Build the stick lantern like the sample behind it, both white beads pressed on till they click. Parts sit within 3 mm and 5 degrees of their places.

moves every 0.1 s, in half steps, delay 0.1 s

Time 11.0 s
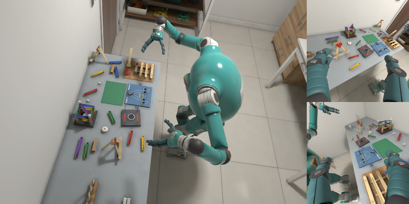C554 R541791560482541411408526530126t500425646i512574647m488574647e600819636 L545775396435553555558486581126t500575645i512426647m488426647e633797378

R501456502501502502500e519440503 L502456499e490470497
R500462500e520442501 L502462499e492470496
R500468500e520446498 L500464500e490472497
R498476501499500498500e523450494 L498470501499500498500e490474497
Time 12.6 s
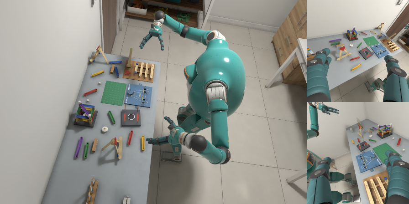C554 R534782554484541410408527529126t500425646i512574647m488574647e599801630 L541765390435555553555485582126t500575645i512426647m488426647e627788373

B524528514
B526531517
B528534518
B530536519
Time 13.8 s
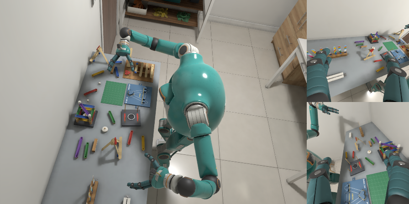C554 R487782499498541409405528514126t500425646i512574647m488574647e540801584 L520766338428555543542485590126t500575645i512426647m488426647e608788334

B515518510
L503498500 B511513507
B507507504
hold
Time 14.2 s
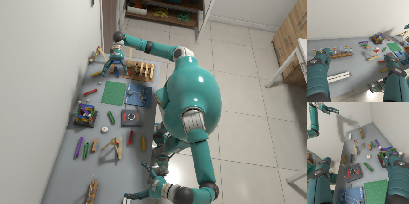C554 R482782490501541409405528512126t500425646i512574647m488574647e532801577 L518766330427554541540485591126t500575645i512426647m488426647e605788329

hold
hold
hold
hold
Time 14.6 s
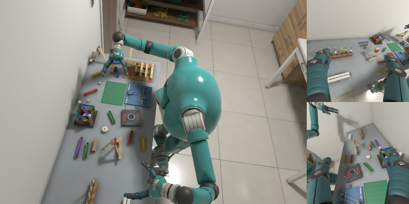C554 R482782491500541409405527512126t500425646i512574647m488574647e532801577 L518765331427554541540485591126t500575645i512426647m488426647e605788329

hold
hold
R492514506503502498500t500501500i500499500m500499500 Lt500498500i500502500m500502500
R482530513509508496500t500510500i500490500m500490500 Lt500490500i500510500m500510500
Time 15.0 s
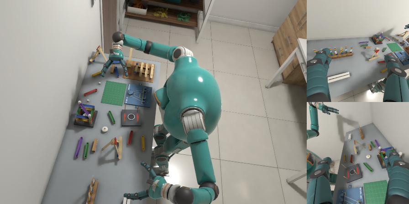C554 R481783491500542409405528513126t500425646i512573647m488573647e532801577 L518765331427554541540485591126t500575646i512427647m488427647e605788329

R468550520527520496500t500512500i500488500m500488500 Lt500488500i500512500m500512500
R457566525548532498500t500510499i500489499m500489499 Lt500489500i500511500m500511500
R455570527563542502500t500508499i500490499m500490499 Lt500492500i500511500m500511500
R458568527568550506500t500506500i500489500m500489500 Lt500494500i500511500m500511500
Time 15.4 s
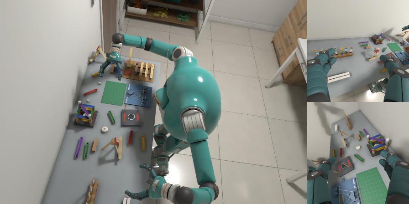C554 R472797496483568428411520540103t500439645i512558647m488558647e531793581 L518765331427555541540485591102t500561646i512441647m488441647e605788329

R458566524567556509500t500506500i500488500m500488500e467456491 Lt500495500i500511500m500511500
R458568524563560507500t500506500i500488500m500488500e452472466 Lt500494500i500511500m500511500
R450576526555562491500t500507500i500488500m500488500 Lt500493500i500511500m500511500
R441582531543562475500t500508500i500488500m500488500 Lt500492500i500511500m500511500
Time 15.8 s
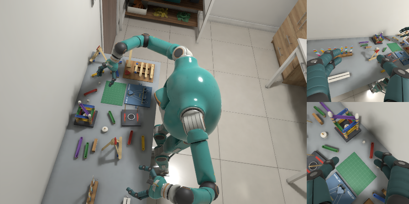C554 R462813502461590478437491577080t500447646i512544647m488544647e522786575 L518765330427555541540485591081t500553646i512455647m488455647e605788329

R440582532524554461500t500509500i500488500m500488500 Lt500491500i500512500m500512500
R444578532507546454500t500509500i500488500m500488500 Lt500491500i500512500m500512500
R453578530500540454500t500509500i500488500m500488500 Lt500491500i500512500m500512500
R460580526499534464500t500509500i500490500m500490500 Lt500491500i500511500m500511500
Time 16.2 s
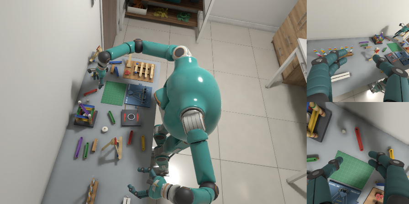C554 R451830510489599499466497594055t500458646i512530647m488530647e512787559 L518765331427555541540485591056t500542646i512469647m488469647e605788329

R469574519501526477500t500512500i500495500m500495500 Lt500489500i500506500m500506500
R484554509500516490500t500512500i500497500m500497500 Lt500488500i500505500m500505500
R495530503500506497500t500512500i500498500m500498500 Lt500488500
R501514502t500507498i500493498m500493498 Lt500492498i500508498m500508498
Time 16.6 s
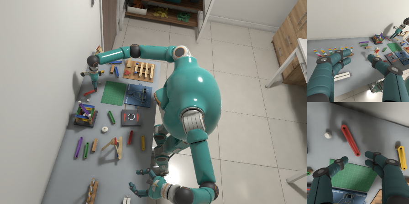C554 R447842512500600500478500598035t500471646i512524647m488524647e510790552 L518765330427555541540485591035t500529646i512477647m488477647e605788329

R500504500t500502500i500499500m500499500 Lt500497500i500501500m500501500
Rt500507498i500496499m500496499 Lt500498500i500499500m500499500
Rt500516495i500490497m500490497
Rt500500501i500502501m500502501 Li500498500m500498500
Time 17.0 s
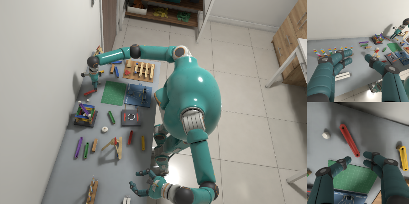C554 R447843512500600500478500597020t500481643i512518645m488518645e510790552 L518765330427554541540485591029t500525646i512478647m488478647e605788329

hold
Rt500492503i500507502m500507502
hold
R502502499t500502500i500498500m500498500
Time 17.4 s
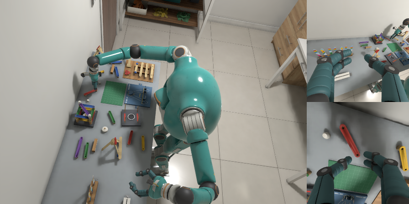C554 R447843512500600500478500597029t500476646i512522647m488522647e510790552 L518765330427554541540485591030t500524646i512477647m488477647e605788329

R503508498t500509497i500493498m500493498
R505520497t500504499i500497499m500497499
R507532495t500499500i500500501m500500501
R507536495i500502501m500502501
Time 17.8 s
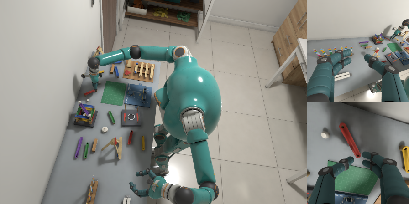C554 R448847511500600500478500597021t500481644i512519646m488519646e511792552 L518765330427554541540485591030t500524646i512477647m488477647e605788329

R503534498t500498501
R500528500
R501520502
R500510500
